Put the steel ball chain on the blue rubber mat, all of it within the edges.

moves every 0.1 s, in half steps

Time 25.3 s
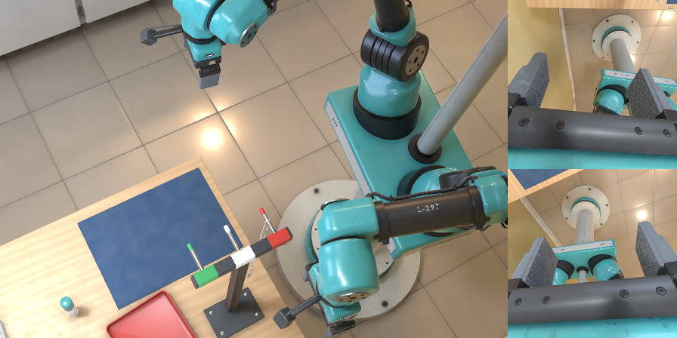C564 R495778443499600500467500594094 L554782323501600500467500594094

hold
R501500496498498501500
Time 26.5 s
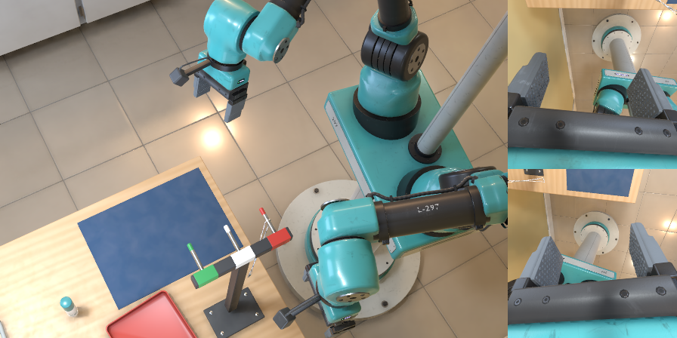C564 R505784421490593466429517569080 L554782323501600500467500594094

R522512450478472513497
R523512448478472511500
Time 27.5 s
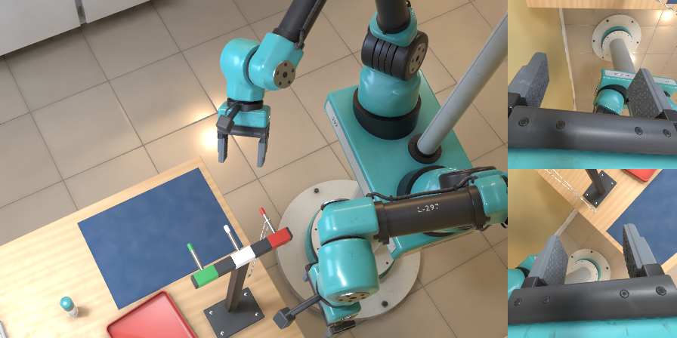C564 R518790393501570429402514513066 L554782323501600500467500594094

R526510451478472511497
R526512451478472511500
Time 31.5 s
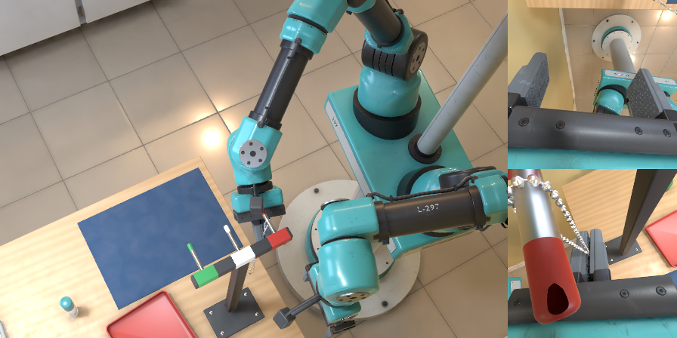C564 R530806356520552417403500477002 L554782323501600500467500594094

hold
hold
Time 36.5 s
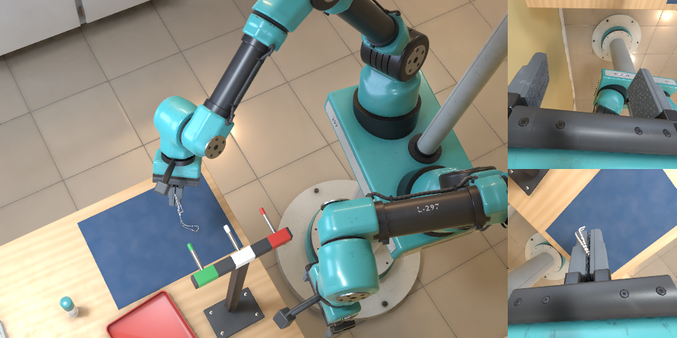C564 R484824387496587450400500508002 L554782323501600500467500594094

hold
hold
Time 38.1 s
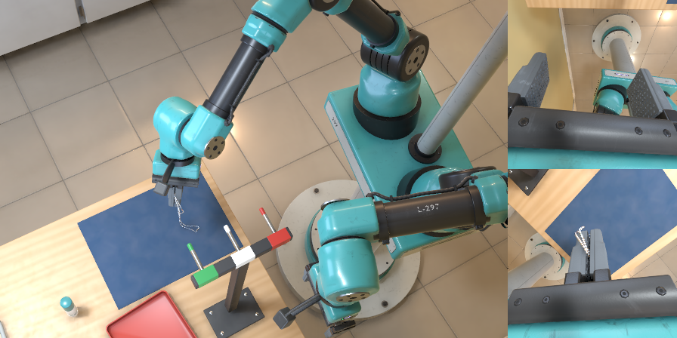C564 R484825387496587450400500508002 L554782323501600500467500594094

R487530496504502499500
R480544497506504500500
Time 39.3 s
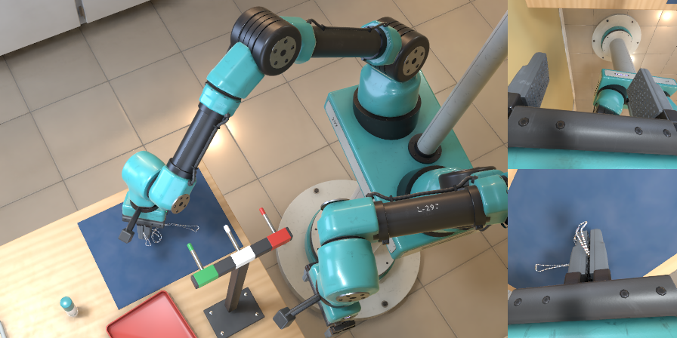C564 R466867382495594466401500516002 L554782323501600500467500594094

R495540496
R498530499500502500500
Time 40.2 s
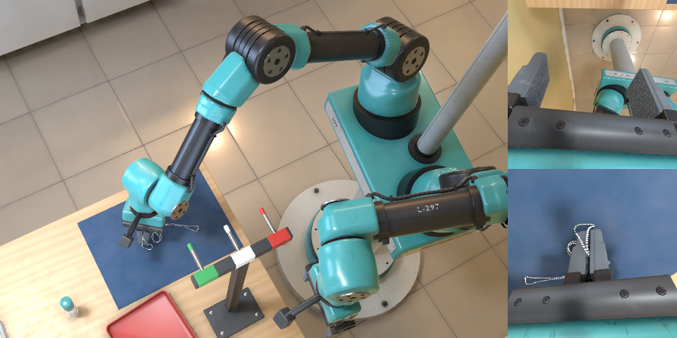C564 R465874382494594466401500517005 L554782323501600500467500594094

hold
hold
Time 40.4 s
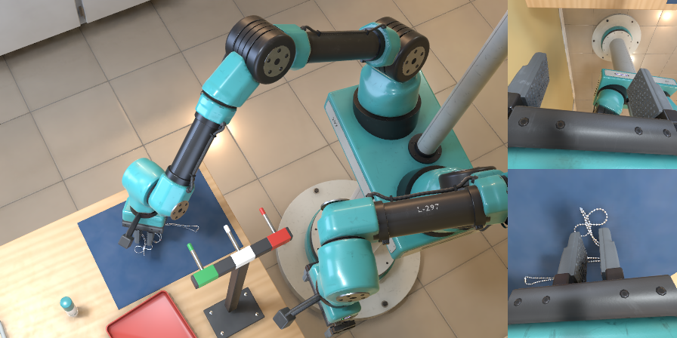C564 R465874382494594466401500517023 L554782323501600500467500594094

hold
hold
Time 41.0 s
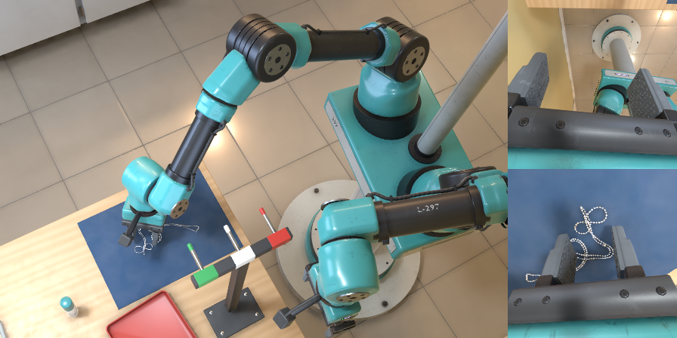C564 R465872382494594466401500517048 L554782323501600500467500594094

R503444518500500500521
R507430527
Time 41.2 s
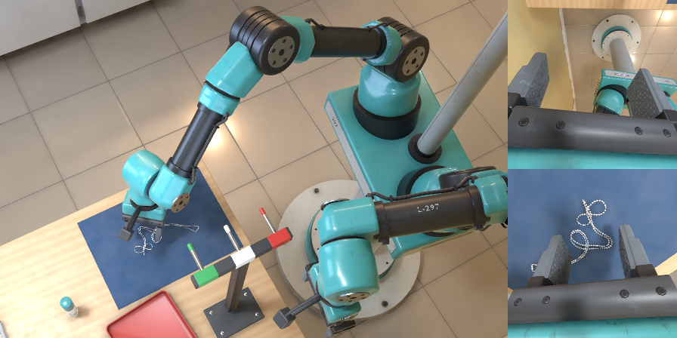C564 R466866384494594466401500517062 L554782323501600500467500594094

R511420534500500500519
R513414541
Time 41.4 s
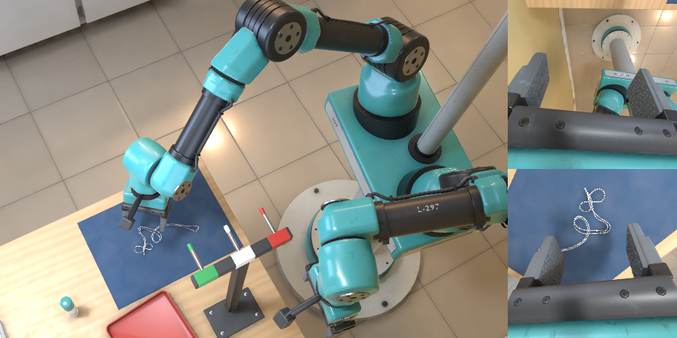C564 R467857388494594466401500517078 L554782323501600500467500594094

R516414546500498500513
R515424544
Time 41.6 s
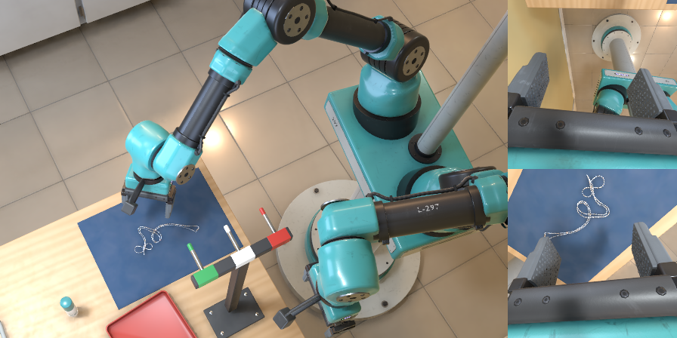C564 R469847393494594466401500517090 L554782323501600500467500594094

R513436537501500498504
R510454525
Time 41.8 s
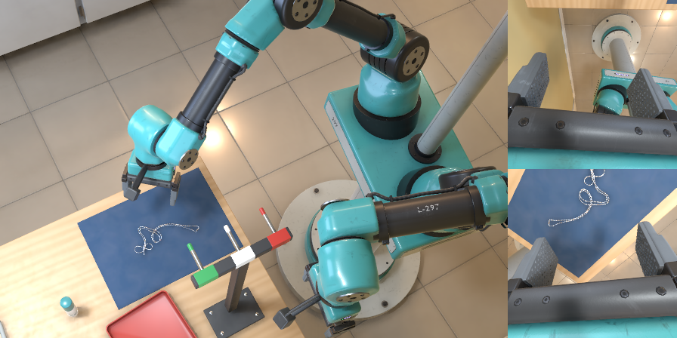C564 R470840398494594466401500517094 L554782323501600500467500594094

R504472516
R502488507
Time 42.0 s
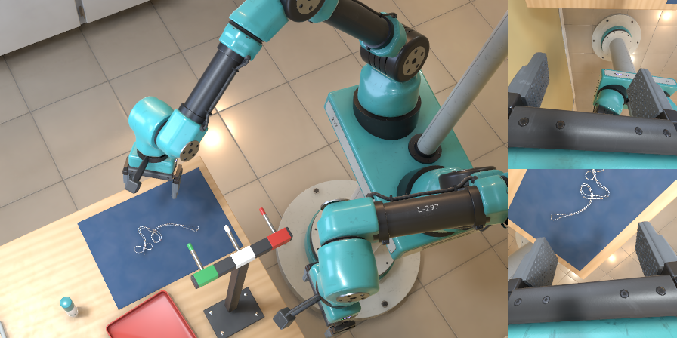C564 R471837399495594466401500517094 L554782323501600500467500594094

hold
hold
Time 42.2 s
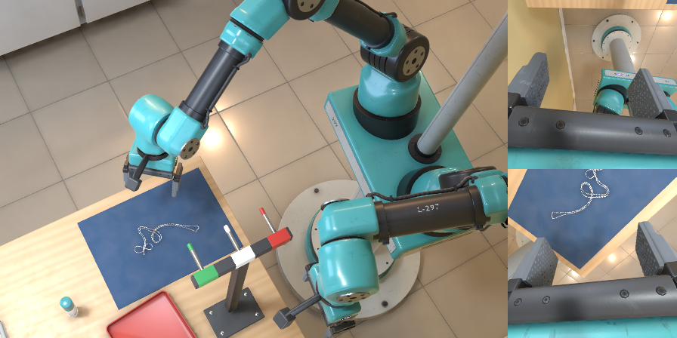C564 R471836400495594466401500517094 L554782323501600500467500594094

hold
hold
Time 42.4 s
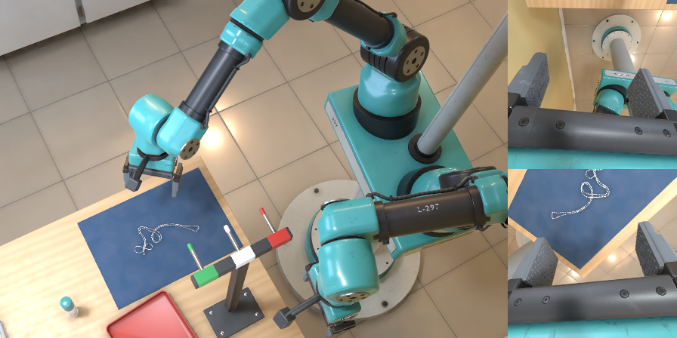C564 R471836400495594466401500517094 L554782323501600500467500594094

hold
hold
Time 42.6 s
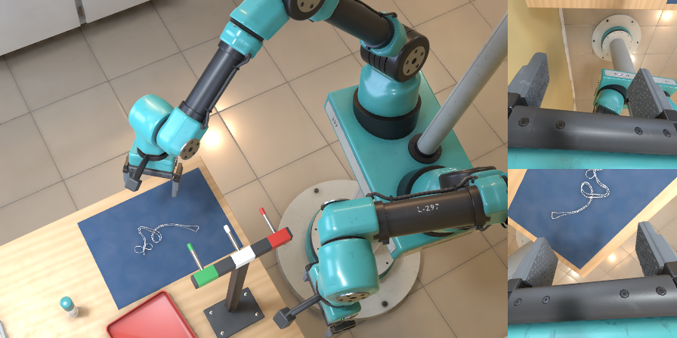C564 R471836400495594466401500517094 L554782323501600500467500594094

hold
hold
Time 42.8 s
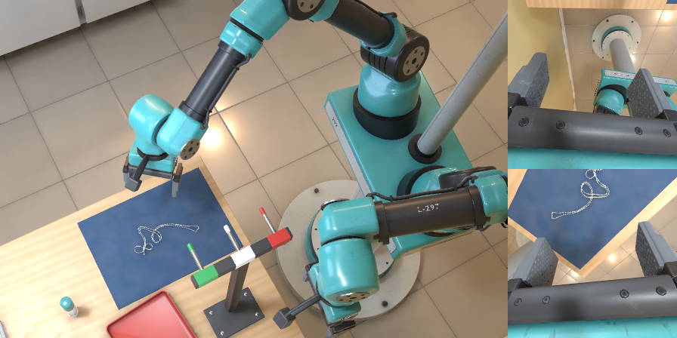C564 R471836400495594466401500517094 L554782323501600500467500594094

done
